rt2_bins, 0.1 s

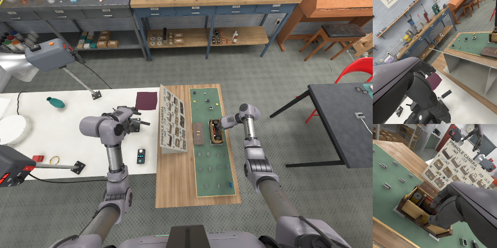R 486 -270 119, 0 8 -100, -6 100 8, 18, tips 15 30 125, 22 64 126, 5 63 126, -11 40 66, -27 38 59. L 481 270 320, 0 0 -100, -94 34 0, 96, tips 15 12 123, 26 -105 124, 5 -106 125, -16 -106 122, -40 -102 103. Base. Head -3 69. Camera 216 -3 939, 36 -2 -93, -5 -100 0

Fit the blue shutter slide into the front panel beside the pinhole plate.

0 116 128 133 128 128 128 207 128 128 128 128 128 128 128 128 128 128 128 128 128 128 128 128 128 128 128 128 128 0 128 128 128 128 128 128 128 128 128 128 128 128 128 128 128 128 128 128 128 128
